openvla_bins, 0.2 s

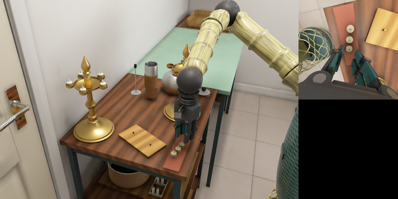R 134 131 1031, 0 84 54, -66 -40 63, 32. Camera 727, 0 -85 -53

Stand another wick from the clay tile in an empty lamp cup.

128 130 129 128 128 128 74
